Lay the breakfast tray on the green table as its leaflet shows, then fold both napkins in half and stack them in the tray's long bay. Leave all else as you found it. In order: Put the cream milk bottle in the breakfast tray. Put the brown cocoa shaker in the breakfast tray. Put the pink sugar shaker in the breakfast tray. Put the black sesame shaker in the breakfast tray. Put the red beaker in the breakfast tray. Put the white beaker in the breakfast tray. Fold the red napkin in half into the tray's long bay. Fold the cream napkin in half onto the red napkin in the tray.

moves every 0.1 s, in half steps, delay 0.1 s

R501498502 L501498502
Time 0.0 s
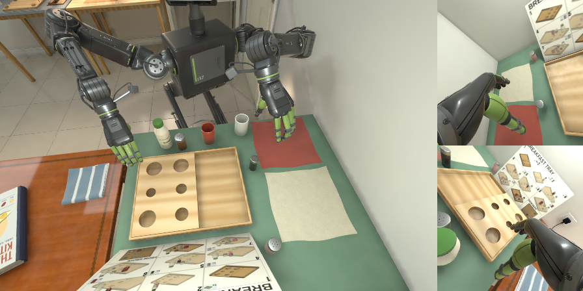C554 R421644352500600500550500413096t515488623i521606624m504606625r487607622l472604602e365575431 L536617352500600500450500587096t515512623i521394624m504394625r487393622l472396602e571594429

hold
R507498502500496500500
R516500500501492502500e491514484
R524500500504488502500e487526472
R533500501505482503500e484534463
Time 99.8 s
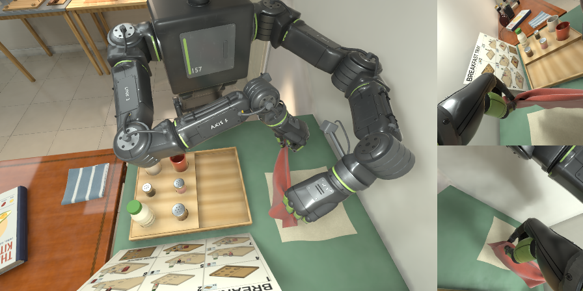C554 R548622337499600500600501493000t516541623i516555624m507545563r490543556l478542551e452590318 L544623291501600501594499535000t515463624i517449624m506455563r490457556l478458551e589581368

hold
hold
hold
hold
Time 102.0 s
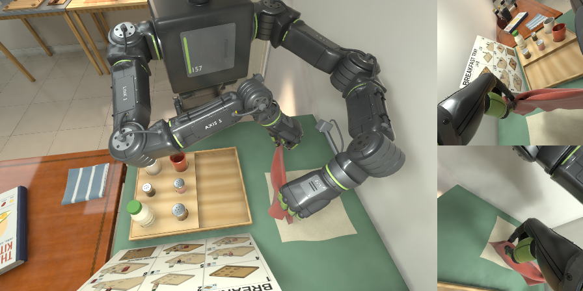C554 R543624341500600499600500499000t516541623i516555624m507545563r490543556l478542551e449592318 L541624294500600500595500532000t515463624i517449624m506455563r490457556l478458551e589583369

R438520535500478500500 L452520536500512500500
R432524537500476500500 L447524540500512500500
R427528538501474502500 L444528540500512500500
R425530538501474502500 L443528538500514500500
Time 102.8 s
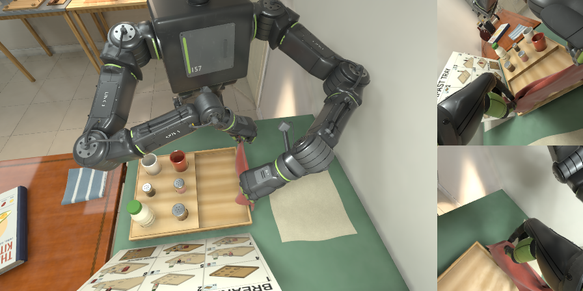C554 R514637354501600499593499536000t516541623i516555624m507545563r490543556l478542551e423600320 L520637307500600500599500514000t515463624i517449624m506455563r490457556l478458551e587590369

R444564496 L446564496
R442564494 L442564494
R439562494 L441562495
R439558494e435502532 L441558495
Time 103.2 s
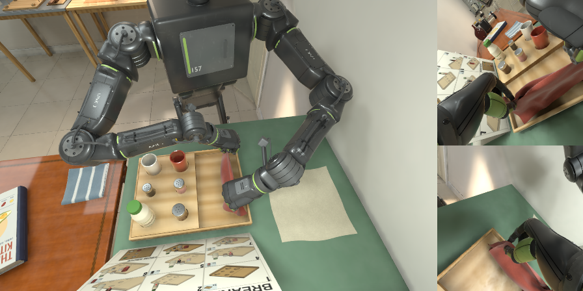C554 R502651352500600500592500538000t516541623i516555624m507545563r490543556l478542551e409605326 L508652306500600501599500513000t515463624i517449624m506455563r490457556l478458551e579598365

R445554497e441498529 L445552494
R452548496 L452546496
R459542495 L461540497
R466534497 L466534497
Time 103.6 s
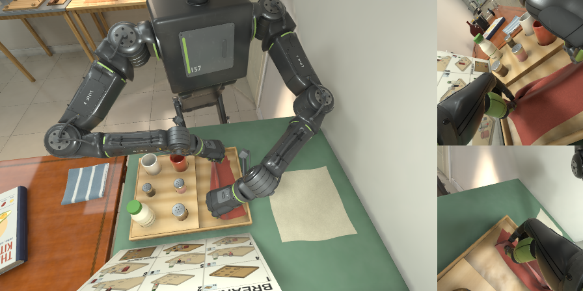C554 R490663351500600500592500538000t516541623i516555624m507545563r490543556l478542551e396606333 L496664305500600501599500513000t515463624i517449624m506455563r490457556l478458551e568604362

R472528498 L472526498
R479522500 L479522500
R488510502 L490510501497500500500
L497502503
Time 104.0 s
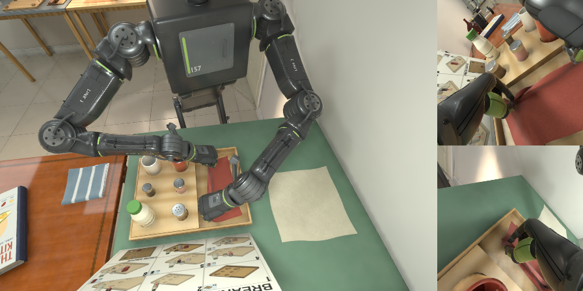C554 R485669350501600500592500538000t516541623i516555624m507545563r490543556l478542551e390606336 L490669304500600501599500513000t515463624i517449624m506455563r490457556l478458551e561607361

hold
R500502503
hold
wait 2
L503498503
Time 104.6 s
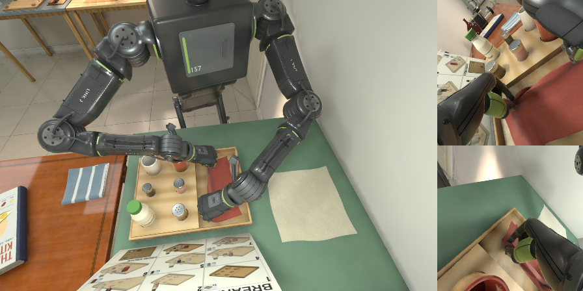C554 R484668349501600500592500538000t516541623i516555624m507545563r490543556l478542551e389605337 L490670304500600500599500513000t515463624i517449624m506455563r490457556l478458551e561608361

hold
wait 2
R498502504t500508497i501491497l500500501 L500498503t501488496i501509496m500500501r500500501l500500501
R495500504t499500499i500498499m500499505r500500502l501498502 L497496503t501496498i500501499m500502503r500502503l500500503
R494498505t499492501i499506501m500499509r500498507l501499505 L496494501t500505500i498491501m500501506r500501505l501502506
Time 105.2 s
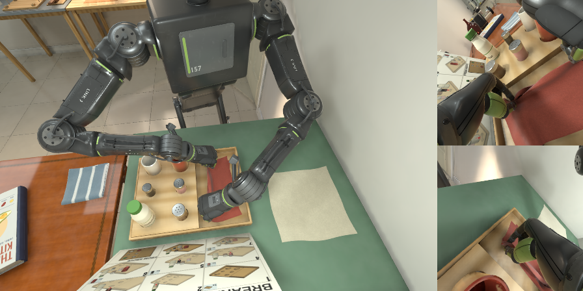C554 R484669349500600500593500538000t516541623i516555624m507545563r490543556l478542551e389605337 L490670304500600500599500513000t515463624i517448624m506455563r490457556l478458551e561608361

R494496505t499489502i499510502m500499506r500498505l501498504 L493492501t500508501i498488502m500501506r500502505l501502507
R493488501t499489502i498511502m500500503r500499503l500499503 L490488501500500500500t500509502i498487502m500500505r500501504
R490482501t500494501i499506501m500500502r500500502l500500502 L490482501t500505501i499493501m500500502r500500502l500501503e492486491
R490474501t500498500i500501500l500500502 L490474501i500498500m500500502r500500502e497482490
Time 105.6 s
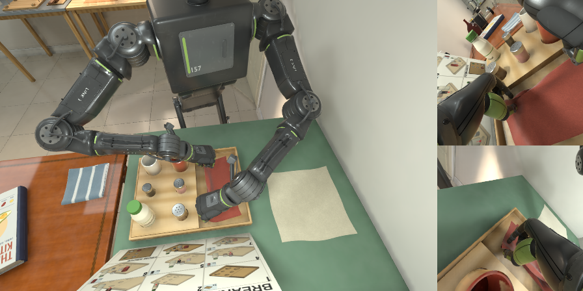C554 R483668350500600500592500538007t515531624i515563625m507544570r490541562l478540556e388604337 L489668304500600500599500513007t515469624i515438626m507456569r490459562l479460558e560607361

R490466501m499500502r500500502 L493466501m500500502r500500502
R491454511500502500500i500499500m499500502r500500502l500500502 L506456500500496500500
R495444522500506500500r500500502 L524446498500490500500m500500502r500500502
R514442544500508500500m500500502l501500501 L557452496500486500500m500500502
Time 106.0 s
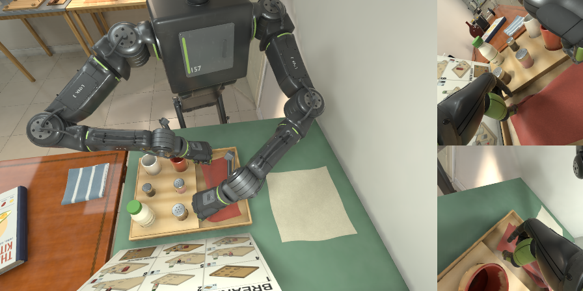C554 R480661350500600500593500538010t515529624i515565625m506544573r490541564l478540558e385600338 L487662303500600500599500514010t515471624i515436626m507456572r490459564l478461559e561603359

R538450557498508501500r500500501 L586462493500484500500
R570470545500508503500r500499501l501499501 L601474492500482500500e568480524
R593490520501510502500 L603482491500482500500
R603502501500510500500 L604490490502482499500
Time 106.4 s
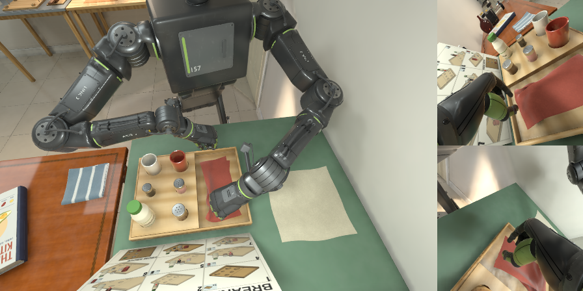C554 R488651359500600500595500532010t515529624i515564625m506543574r490541565l479540559e392603333 L504653302501600500597500526010t515471624i515435626m507456574r490459565l478461559e574599363

R604506493500508500500 L603496488502482499500
R602510487500508500500 L602498490500482500500
R601512482499510498500e598518485 L603500491500482500500
R601514480497510500500 L603504491500482500500
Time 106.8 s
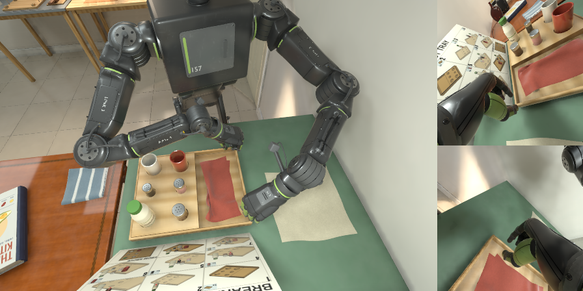C554 R510652358499600501597501525010t515529624i515564625m506543574r490540566l479539560e416612327 L526652299501600500592499539010t515471624i515435626m507456574r490459565l478461559e586597370

R600516475497510500500 L603508488500482500500e529494525
R599516474499510498500 L602512490502484499500
R599516471499508498500 L602512490502484499500
R596518468499508498500 L599520489500482500500
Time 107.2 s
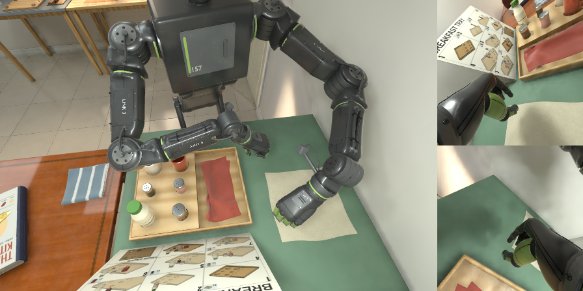C554 R532656353498600500598501518010t515529624i515564625m506543574r490540566l479539560e437614326 L549654297501600501586499551010t515471624i515435626m507456574r490459565l478461559e593597377

R595518466499510498500 L596524489499482498500
R595520466499510498500 L590532492500482497500
R592522466499510498500e585490522 L580538492500484497500
R589522466499508498500e584472518 L550544494500488500500
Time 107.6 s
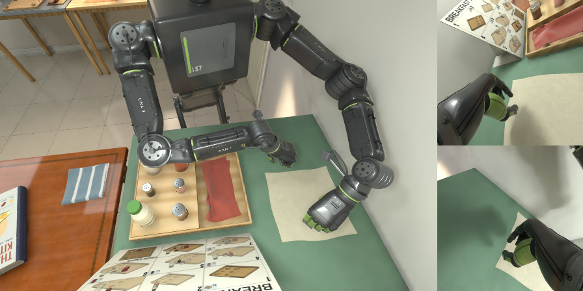C554 R554660346498600500599502511010t515529624i515564625m506543574r490540566l479539560e456614330 L571660294501600501579499562010t515471624i515435626m507456574r490459565l478461559e595599380

R582522467499508496500e580472523 L521540497500490500500
R559526473499508496500 L506524500
R531530484499506498500
R509520492
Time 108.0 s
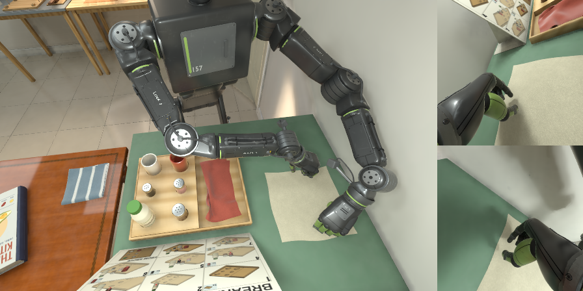C554 R572666340498600501600502505010t515529624i515564625m506543574r490540566l479539560e473610335 L578669294500600502574499567010t515471624i515435626m507456574r490459565l478461559e592602379

R500506497
hold
hold
hold
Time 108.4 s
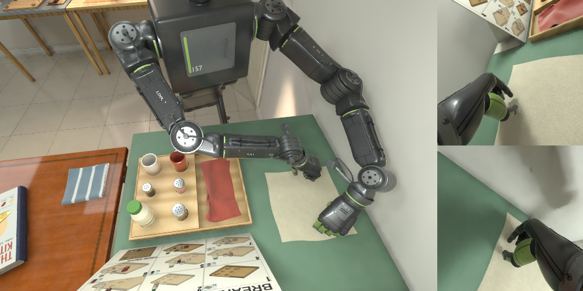C554 R574669339498600500600502504010t515529624i515564625m506543574r490540566l479539560e475610337 L578669294501600501574499567010t515471624i515435626m507456574r490459565l478461559e592602379

hold
L496496501
L494496500
hold
L497496503
hold
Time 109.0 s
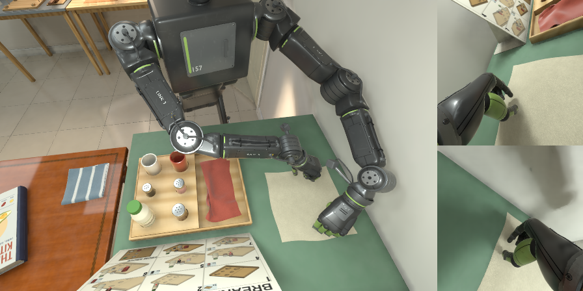C554 R574669339498600500600502504010t515529624i515564625m506543574r490540566l479539560e475611337 L578668293501600501574499567010t515471624i515435626m507456574r490459565l478461559e592602379

hold
R492496499499500498500t500488500i500512500 L493502501499500498500t500512500i500489500
R486496499t500476500i500524500 L489504499t500524500i500477500
R487500500t500475500i500526500 L490504501t500526500i500474500
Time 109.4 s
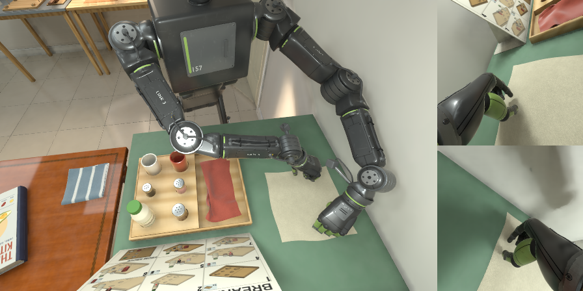C554 R573669338499600500600501504013t515527624i515566626m506544574r490540566l479539560e474611337 L578669293501600501574499567012t515473624i515434626m507456574r490459565l478461559e592602379

L496502501
R497500503t500492500 L498502501
R500500503i500501500
L497498503
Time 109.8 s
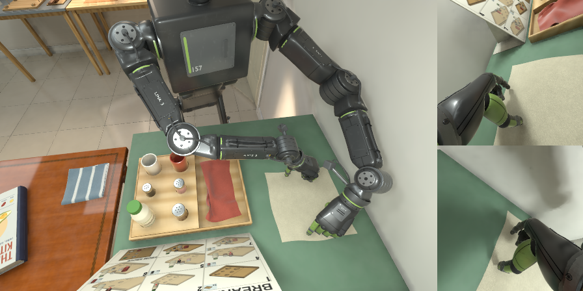C554 R572669338499600500600501504050t515503624i515592626m506544575r490540566l479539560e473611336 L577670293501600501574498567050t515498625i515408626m507456574r490459565l478461559e592603379

hold
hold
R496498501 L498498501500498500500
R496504501 L498504501
R496510501 L497510503
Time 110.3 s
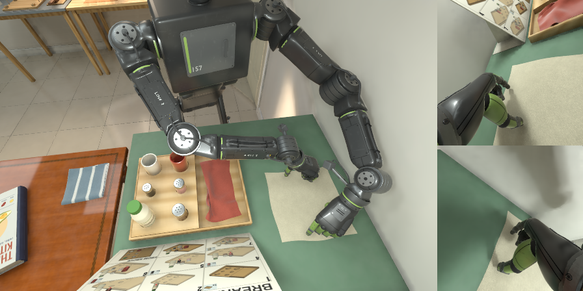C554 R572670338499600500600501504051t515502625i515592626m506544575r490540566l479539560e473611336 L577670293501600501574499567051t515499624i515408626m507456574r490459565l478461559e592603379

R497508503502500499500 L497510503498500501500
R497504503 L498506501
R497504500 L497504503
R497504500 L497506503t500499500
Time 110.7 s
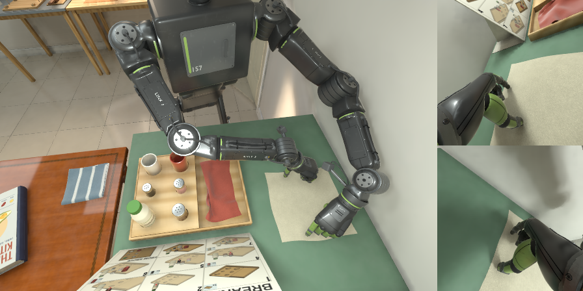C554 R572672339499600501600501504051t515502625i515591626m506544575r490540566l479539560e473612337 L577672293500600500573500568052t515499624i516408626m507456574r490459565l478461559e591604379

R497506500 Lt500494500i500505500
L498508501t500489501i500509501m500500497r500500497l501500498
Lt500487501i500511501
Ri500501500 L500508503t500489501i500508501m500500497l501499497
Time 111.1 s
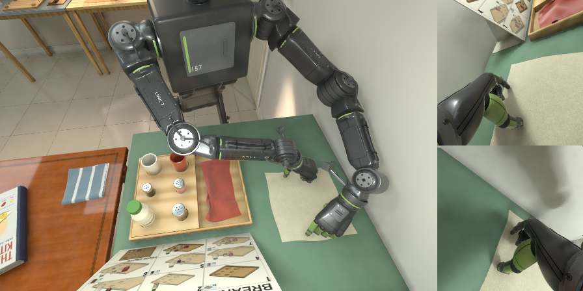C554 R572672339500600500600500504051t515502625i515591626m506544575r490540566l479539560e473613337 L577672293500600500573500568052t515499624i515409626m507456573r490459565l479461559e590605379

L501508504t500492500i500505500m500500497r500500497
R497506500498500501500 L500508506500500500500m500500497l500500498
Lm500500497r500500497l500500498
R496504501500502500500i500502499 Lt500494500m500500497r500500497l500500498
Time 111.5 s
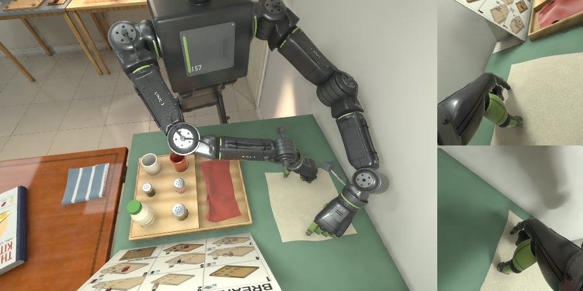C554 R572672338501600500600499504051t515501624i515591626m506544575r490540566l479539560e473613337 L577672293500600500573500568048t515497624i515412626m507456569r490459561l479460556e591605379

Lt500495500i500502500r500499498
Rt500501500 L498506504t500496500i500501500m499500500r499499500l500499500
Lt500497500m500500502r499500502l500500501
Ri500499501 Lm500500503r500500503l500500502
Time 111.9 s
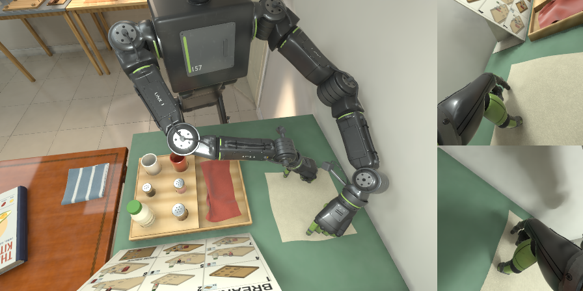C554 R572672339501600500600499503052t515501624i515593625m506544575r490540566l479539560e472613337 L577672293500600500573500568047t515496624i515412626m506456566r490459559l479460554e591605379

Li500501500m500500503l500501502
R497504500500498500500t500501500 Lm500500503r500500502l501500502
Ri500499500 Lr500500502
Rt500502500 Lm500500502l501500502
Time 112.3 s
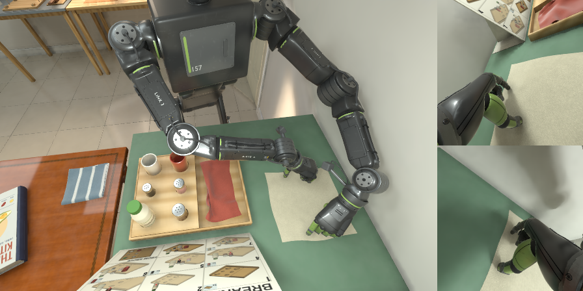C554 R572672339501600500600499504052t515501624i515592626m506544575r490540566l479539560e473613337 L577672293500600500573500568047t515496624i515411626m506456570r490459562l478460556e591605379

hold
Lr500501501
Rt500507500i500494500 Lt500496500i500502500m500500501
Lt501489500i501509500m500500499
L498508504t501481500i501517500m500500497r500499498l500500498
R496506501t500507500i500494500 Lt501475498i501523498r500500497
Ri500493500 L498508504t501475498i501522498m500500497l500500498
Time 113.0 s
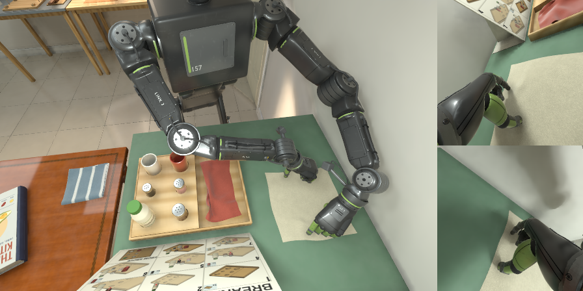C554 R572672338501600500600499504049t515503624i515590625m506544575r490540566l479539560e473613337 L577672293500600500573500568043t515494624i515415626m506456571r490460564l479460558e591605379

Rt500502500 L497508503t501474496i502520496m500500497r500500497l501500498
Ri501493501 L494506500t501474495i502514496m500500497l501499498
R496504498i501493501 L493506501501502502500t501475495i501510497m500500497r500500497l500499498
R494504500 L494504502t501480496i501508498m500500497r500499497l500500498
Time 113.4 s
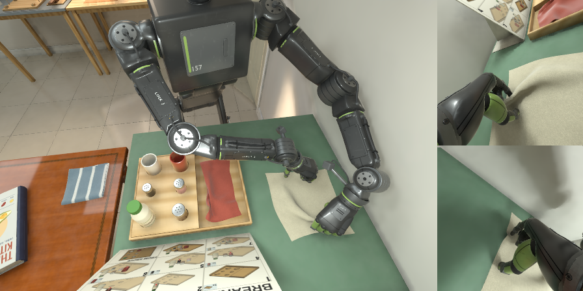C554 R572672339501600500600499504048t515503624i514588625m506544575r490540566l479539560e473613337 L578672294501600500573499568013t516476623i517440622m506456567r490459560l479460555e591604379

L498500504t501489498i501506499l500500498
R493506501i500495500 L498500504t501491499i501506499m500499498l500499498
L498502504t500491498i500507498r499499498
Rt500502501i501500500 L497504503t501490497i501509497l500499499
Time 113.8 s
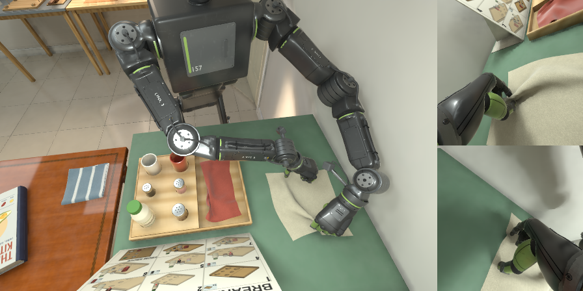C554 R572672338501600500600499504046t515504624i515587625m506544575r490540566l479539560e472613337 L577673294500600501574499568000t516460621i518445622m506456564r491459557l479459552e591605379

R496506501t500511501i501492500m500500499r500500499l500500499 L497506503t501489496i501511496r499499499l500499499
Rt501519500i502483499m500500497r500500497l501500497 Lr500499499
Rt501525498i502477498 Li501512496
Rt501524497i502479497m500500497r500500497 Lt501488496i502512496
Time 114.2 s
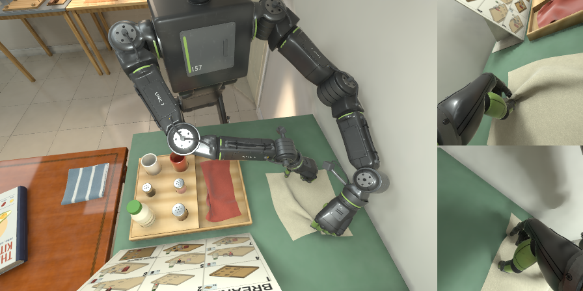C554 R572672338501600500600499504041t515507625i515583625m506544573r490540565l479539559e473613337 L577673294500600501574500568000t516460621i517445622m506455563r490458556l478458551e591605379

Rt501525496i501483497m500500497r500500497l501500497
Rt502525495i501488497m500500497 L500508503t501486495i502512495
Rt502521496i501490498m500500497r500500497 L500508503i502513495
Rt502516497i501491498m500500497r500501497l500500498 Lt501486495
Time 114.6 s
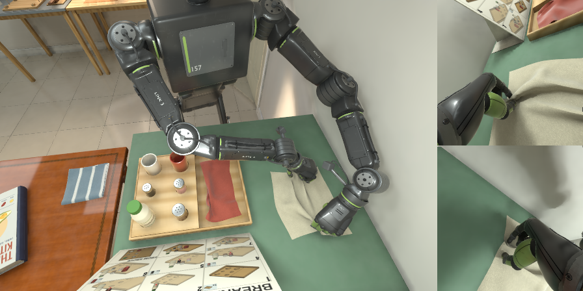C554 R571672338500600500600500504008t515528622i517559622m506544569r490540561l479539555e473613337 L577673294500600501574500568000t516460622i517446623m506455563r490457555l478458551e591605379

R497502500t501511498i501492498m500500497l500500498
R494504500t500508498i501492498m500500497r500501497l500501498
Rt500510497i501491497m500500497r500501498
Ri501490497m500501498l500501499 Lt501485495
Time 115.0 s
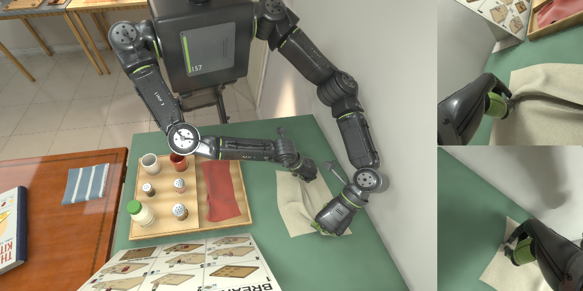C554 R572673339501600500600499504000t517539621i517555622m506544566r490540558l479539553e473613337 L577673294499600501574500568000t516460622i517446623m506455563r490457555l478458551e591605379

R496506501t500511496i501489496m500501498r500501499l500501499
Rt501512496i502488496m500501499r500501499
Rl500501499 Li503514494
Rt501513496i502488496r499501499 Lt502485494i503515494
Ri502487495r499501499
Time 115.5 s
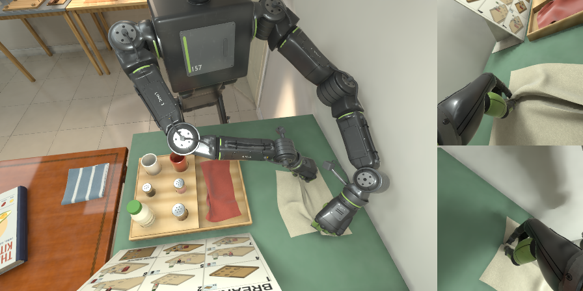C554 R572672339501600500600499504000t516539622i517554623m506545563r490542557l478541551e472613337 L577673294500600501574500568000t516460622i517445623m506455563r490457555l478458551e591605379

R496506501t501514495l500501500
Ri502486494
Rr500501500 Lt500484494
Rt500515495
R496506501
Li501515493
Rt501515494i502485494
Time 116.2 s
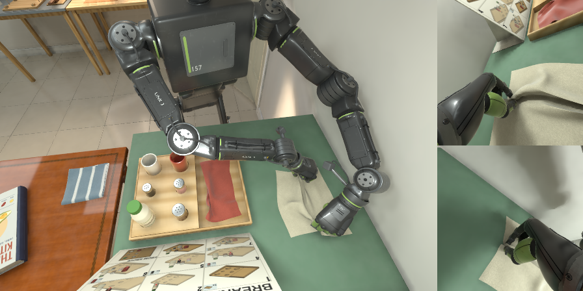C554 R572672338501600500600499504000t516540623i517554623m506545563r490543556l478542551e472613337 L577673294500600501574500568000t516460623i517446624m506455563r490457555l478458551e591605379

R496506501t501514495i502486495 L498508504t500485494i501514494
R496502501t500513495i501487495 L500506503t501486495i502513495
R496500501 L500502503t501487495i502512495
R496496501 L500496503t501488496
R496488501t501512495i502488495 L498490501i502512496
R496478501t501512496 L497478503
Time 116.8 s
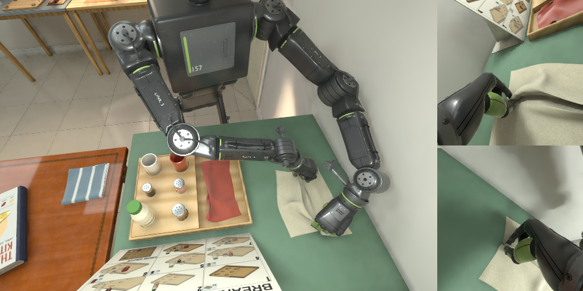C554 R572672338500600500600500504000t516540623i517554624m506545563r490543556l478542551e472613337 L577673294500600501574500568000t516460623i517445624m506455563r490457555l478458551e591605379

R494466502e499472480 L494464502
R490452501498500501500i502489496e498460473 L491450502499500498500
R486440499e491464474 L484442500t501487495
R482434500 L479434500
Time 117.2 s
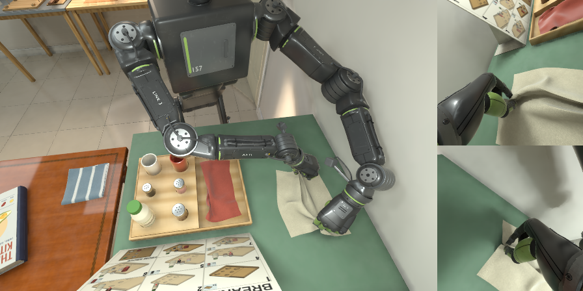C554 R571665338500600500600500504000t516540623i517554624m506545563r490543556l478542551e471608333 L577666294500600501574499568000t516460623i517446624m506455563r490457555l478458551e594602381

R475430498i502488495e478464471 L473430499
R466426497e474448464 L467426499
R462428498e471448467 L461430497
R459436498e469460473 L458434497
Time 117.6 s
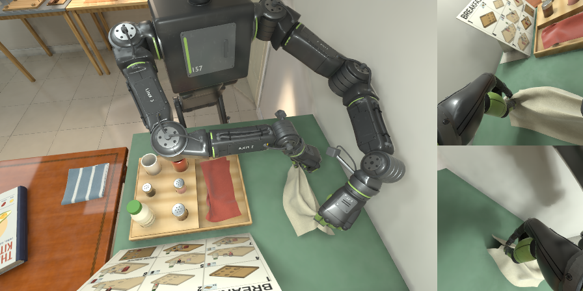C554 R566651338500600500600500504000t516539623i517553624m506545563r490543556l478542551e466599326 L572652293501600500574499568000t516460623i517446624m506455563r490457555l478458551e598596382

R463444497 L461442497
R469456498 L467456499
R476468500 L476470500
hold
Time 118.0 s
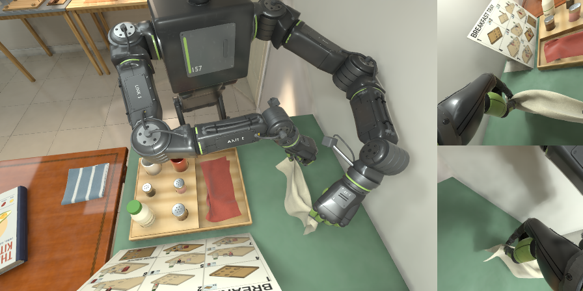C554 R558639337500600500600500504000t516539623i517553624m506545563r490543556l478542551e459592321 L564640292501600501574499568000t516460623i517446624m506455563r490457555l478458551e598591380

R496496501 L496496501
hold
hold
hold
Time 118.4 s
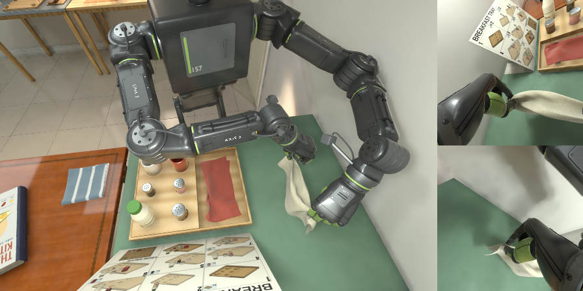C554 R557637337499600500600501504000t516539623i517553624m506545563r490543556l478542551e458592320 L563638292501600501574499568000t516460623i517446624m506455563r490457555l478458551e598590379

hold
L496498501
hold
hold
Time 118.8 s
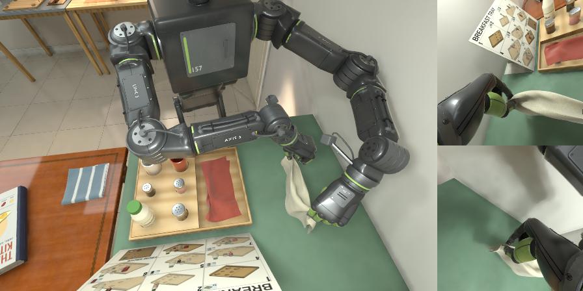C554 R557637337499600500600501504000t516539623i517553624m506545563r490543556l478542551e458592320 L562638292500600500574499568000t516460623i517446624m506455563r490457555l478458551e598590379

hold
hold
hold
hold
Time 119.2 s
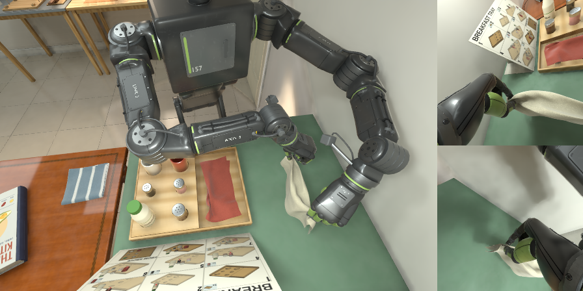C554 R557637336499600500600501504000t516539623i517553624m506545563r490543556l478542551e458592320 L562638292500600501574499568000t516460623i517446624m506455563r490457555l478458551e597590379

hold
hold
R482498507500496500500 L482496507498510501500
R469500513500490500500 L469496513498522501500
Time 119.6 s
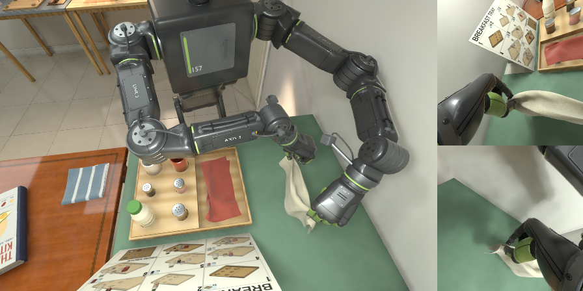C554 R557637337499600500600501505000t516539623i517553624m506545563r490543556l478542551e458592320 L562638292500600500574499567000t516460623i517446624m506455563r490457555l478458551e598590379

R463500516502486499500 L462496514500526500500
R463498516502486499500 L464496513500526500500
R463498516500486500500 L462498514500528500500
R459498517500486500500 L459498517500528500500e487498488
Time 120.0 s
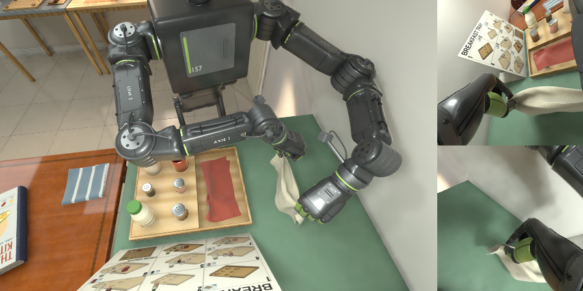C554 R549637340500600500599500514000t516540623i517553624m506545563r490543556l478542551e452593319 L555638295500600500586500551000t516460623i517446624m506455563r490457555l478458551e596591377

R447496521500486500500 L449496523500526500500
R436494526500486500500 L436492526500526500500
R427494531500486500500 L427494531500524500500
R421494533500488500500 L421494533500520500500
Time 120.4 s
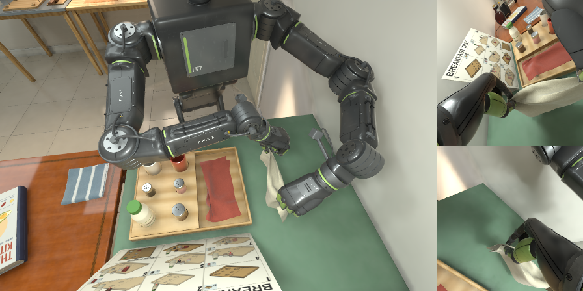C554 R537637344500600500597500525000t516540623i517553624m506545563r490543556l478542551e443593317 L543637300500600500594500533000t516460623i517446624m506455563r490457555l478458551e593591375

R418496533501488502500 L418494533500518500500
R419496532501490502500 L419496532500516500500
R427500528501488502500e437494504 L426500527500518500500e476500478
R433510523500488500500e440496507 L432508522500518500500
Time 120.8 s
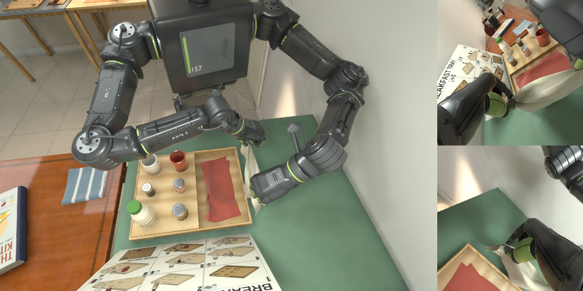C554 R520636351500600500595500533000t516540623i517553624m506545563r490543556l478542551e428594317 L526637306500600500598500520000t516460623i517446624m506455563r490457555l478458551e589593372

R440532509500492500500 L438530511500512500500
R443554501 L443554501
R444562496 L445562494
R442562494 L442560494
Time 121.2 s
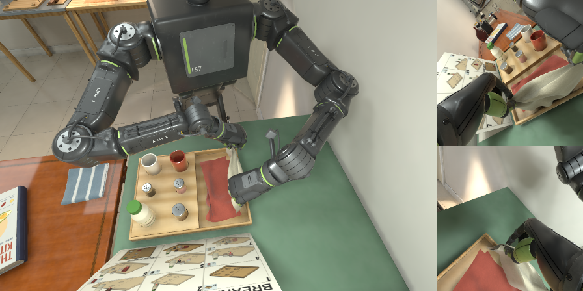C554 R507645352501600500593499537000t516540623i517553624m506545563r490543556l478542551e414596320 L512645307500600500599500513000t516460623i517446624m506455563r490457555l478458551e583596367

R442558494 L442556494
R442556497 L444554496
R448550497 L449550496
R455544496 L455544496e457518489
